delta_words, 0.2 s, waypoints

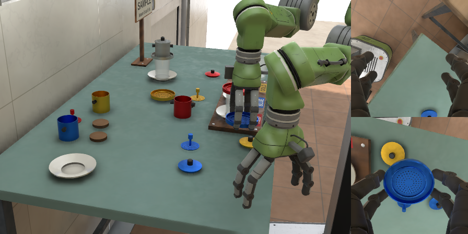R 180 458 1009, -1 100 -1, -2 -1 -100, 73, tips 19 -46 147, 18 43 146, -18 43 147, -18 -45 147. L 203 486 724, 0 100 0, -94 0 -35, 116, tips 18 66 147, 18 -65 147, -18 -65 147, -18 66 147. Base. Camera 557, 1 42 91, 100 -2 0

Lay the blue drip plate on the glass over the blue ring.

R right 5 up 26 away 48 tipaway 1 close 15t500503500i500491499m500490499r500513499 L right 0 tipaway 0 open 1t500500500i500500500m500500500r500500500 B500500500
